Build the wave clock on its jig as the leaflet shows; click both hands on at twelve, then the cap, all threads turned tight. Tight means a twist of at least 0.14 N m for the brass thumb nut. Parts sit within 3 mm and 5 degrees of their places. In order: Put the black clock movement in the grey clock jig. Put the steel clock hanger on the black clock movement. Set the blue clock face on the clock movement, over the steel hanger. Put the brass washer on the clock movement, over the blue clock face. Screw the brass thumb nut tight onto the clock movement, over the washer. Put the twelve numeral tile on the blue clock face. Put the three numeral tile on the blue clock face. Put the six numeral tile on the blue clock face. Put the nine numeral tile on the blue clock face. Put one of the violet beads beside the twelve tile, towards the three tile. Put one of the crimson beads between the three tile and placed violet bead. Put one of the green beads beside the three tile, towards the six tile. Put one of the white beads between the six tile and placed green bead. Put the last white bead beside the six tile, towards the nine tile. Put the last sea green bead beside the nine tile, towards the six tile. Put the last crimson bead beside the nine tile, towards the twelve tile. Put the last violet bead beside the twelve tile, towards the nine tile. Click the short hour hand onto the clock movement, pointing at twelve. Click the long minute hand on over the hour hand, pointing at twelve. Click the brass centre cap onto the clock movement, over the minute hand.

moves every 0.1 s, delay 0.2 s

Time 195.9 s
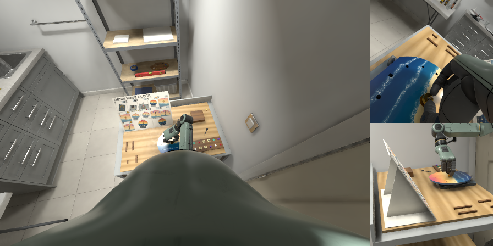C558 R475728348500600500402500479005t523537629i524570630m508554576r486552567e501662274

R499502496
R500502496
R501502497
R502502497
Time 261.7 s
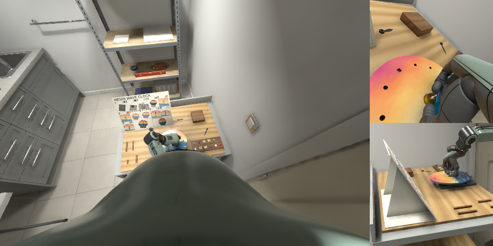C558 R477730345500600500592500539015t522531628i523581631m508551585r487548576e494666254

R500500501500471500500
R501500500500463500500
R502499500500463500500
R501499501501465500500
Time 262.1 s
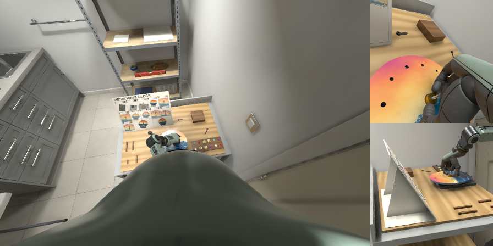C558 R478730345500600499577500563016t522532628i523581631m508552589r487548580e497666249

R500500501501469500500
R499500501500473501500
R500500501500474501500
R500500501501475500500
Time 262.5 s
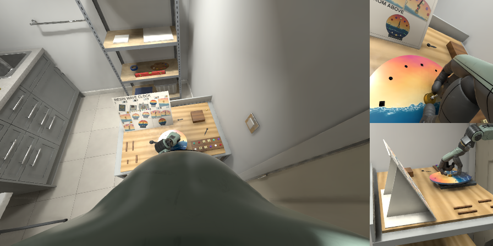C558 R478730345501600499542500591016t522532628i523581631m508552589r487548580e503666237

R500500500501477500500
R500500500500478501500
R500500501500478501500
R500500501500478500500
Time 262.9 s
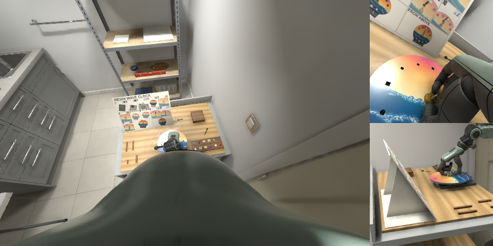C558 R477730346501600500500500600016t522532628i523581631m508552589r487548580e503666233

R500500501500477500500
R500500501500477500500
R500500501500477500500
R499500500500475500500
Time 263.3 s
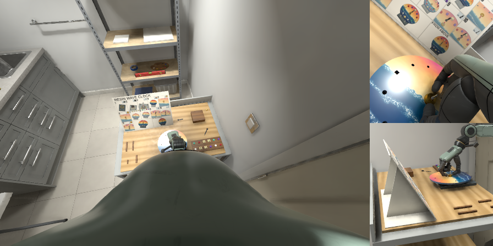C558 R477730346500600500466500594016t522532628i523581631m508552589r487548580e501666234

R499500500500474500500
R500500500499472500500
R500500501499469500500
R499500501499466500500
